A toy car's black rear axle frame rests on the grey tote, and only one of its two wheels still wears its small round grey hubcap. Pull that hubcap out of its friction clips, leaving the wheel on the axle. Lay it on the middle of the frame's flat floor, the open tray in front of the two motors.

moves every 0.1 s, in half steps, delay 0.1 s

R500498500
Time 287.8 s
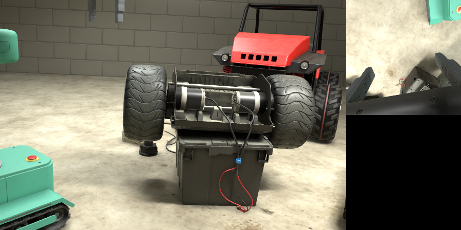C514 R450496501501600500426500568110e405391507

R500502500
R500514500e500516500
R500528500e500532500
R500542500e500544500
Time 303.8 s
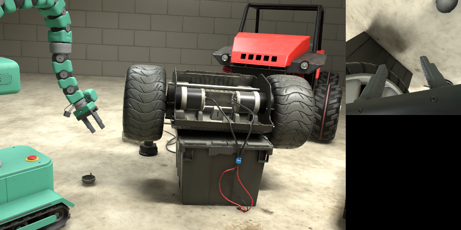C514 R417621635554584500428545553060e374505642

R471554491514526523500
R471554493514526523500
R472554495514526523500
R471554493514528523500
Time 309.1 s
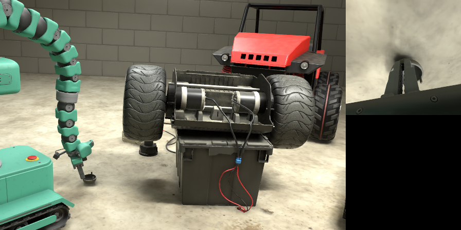C514 R399679634523596515466493594005e387556628

R500496500
R500490500
R500484500502500500506
R500474500
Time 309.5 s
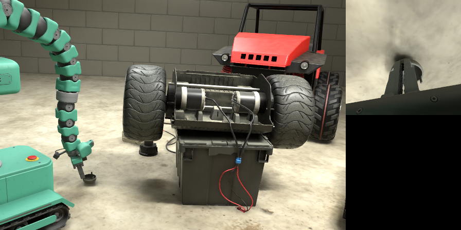C514 R399679634523596515466493594005e387555628

R500464500500500500500
R500452498
R500446500
R500450502
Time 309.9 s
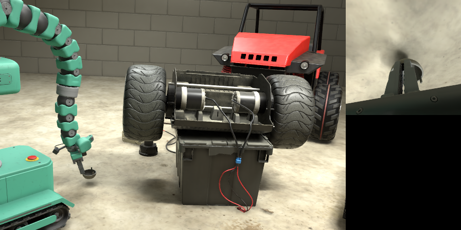C514 R399671634523596516466493594005e388548629

R500460498
R500476500
R500490502
hold
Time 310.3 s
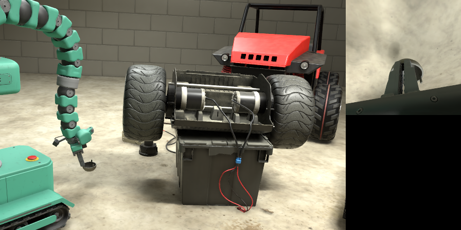C514 R399663634523596516466493594005e388540630

hold
R503478495
R509454487498498499500
R520440474493498498500
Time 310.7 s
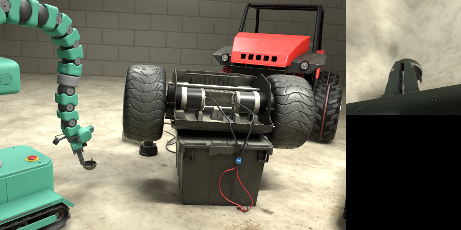C514 R400660633524596516466493594005e388538631

R530434464493498496500
R538426455490498494500
R544422446488496493500
R548422443490496492500
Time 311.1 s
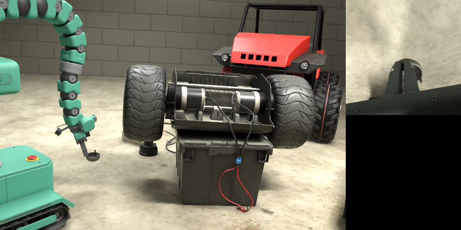C514 R407645625526596511464500593005e393525629

R549424438490496492500
R549424438490496492500
R549424438490498492500
R548424435492498492500
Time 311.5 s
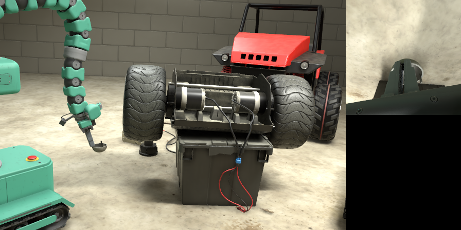C514 R417629612531595505461508592005e400509622

R548424436494498491500
R546424437494498491500
R546424437494498491500
R551424440494500491500
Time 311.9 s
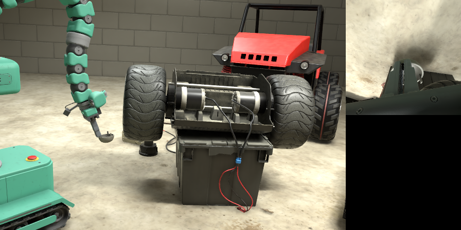C514 R427612598536593502459513590005e406494613

R553426441496500493500
R561426448496500493500
R566430452497500495500
R576434465497500495500
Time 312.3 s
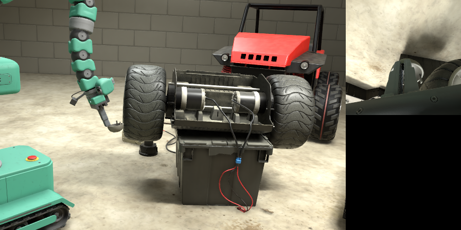C514 R439597586541591500460518590005e411480601

R584440475
R591446484497500497500
R594450487499498496500
R597456492
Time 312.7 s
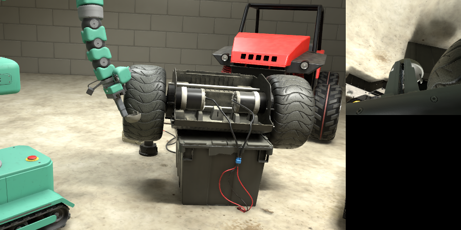C514 R458584581543590499460520589005e417467591

R595460491501500496500
R598460496501498496500
R596462497503496495500
R597466500505496495500
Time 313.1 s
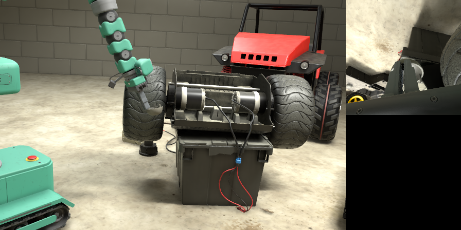C514 R480576580544590500459520589005e426461583

R601468508506496492500
R599472516507494494500
R601476526508492492500
R599484533510490491500
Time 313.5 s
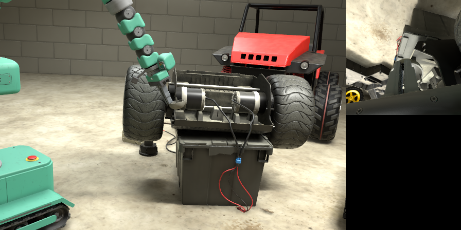C514 R502569582547588505456518588005e436461574

R597488542510490491500
R594498545510490491500
R590504548510490491500
R569512538507494494500
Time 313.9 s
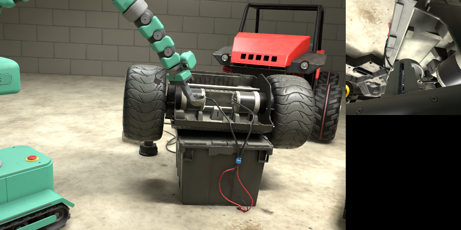C514 R523568591550585515450514586005e447469570

R549514529
R523510517503498495500
R506502507
hold
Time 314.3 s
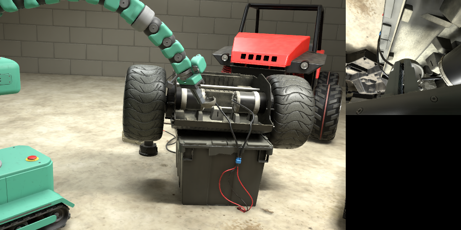C514 R532571595552583518449514585005e452479572

hold
hold
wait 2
R499496502
hold
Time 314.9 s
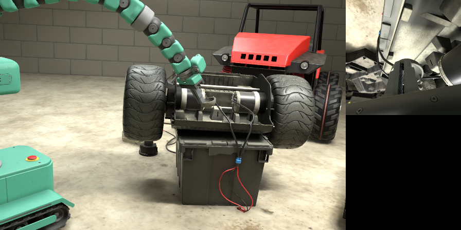C514 R532571596552583519449513585005e452479572

hold
hold
R500512498
R498526499499500502500
R500540502
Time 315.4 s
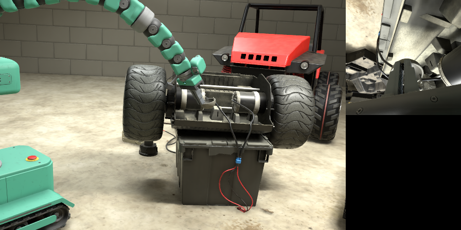C514 R532573596552584518448513585005e452480572

R505546503500500502500
R510546506500500502500
R516536508
R523526511
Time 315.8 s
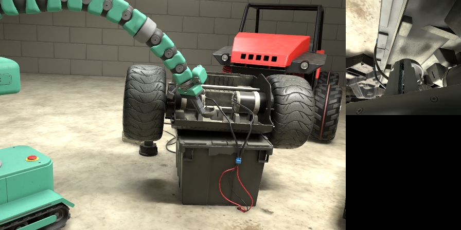C514 R534583597550585518448513584005e454489574

R525520510
R525510510
R524508506
R522502507
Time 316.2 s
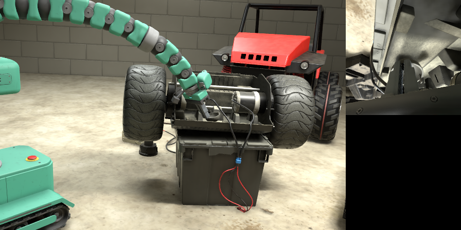C514 R539588599550585518448513584005e456500575

R518502506
R516502504
R513500501
R513496501
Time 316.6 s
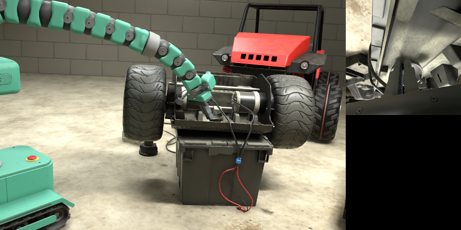C514 R543588600550585518448513584005e456507576

R506500500
hold
hold
hold
hold
